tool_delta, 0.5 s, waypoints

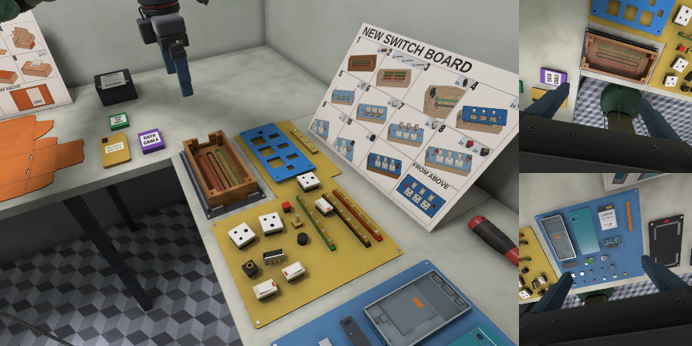R 250 255 39, 0 100 0, 42 0 -91, 110. L -177 247 567, 0 100 0, 45 0 -89, 110. Base. Camera 489, -4 67 74, 100 6 0

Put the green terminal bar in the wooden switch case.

R501500501 L552595553500500444420 B500500500
